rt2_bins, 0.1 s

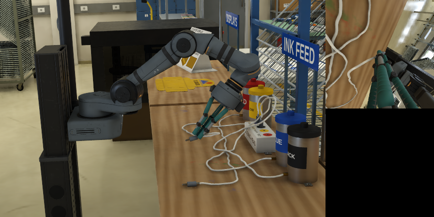R 439 -235 90, -62 -7 -79, -32 -89 33, 11. Base. Camera 250 -1930 636, 4 97 -25, 100 -5 -3

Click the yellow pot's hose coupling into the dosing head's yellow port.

0 133 132 135 129 114 128 255 128 128 128
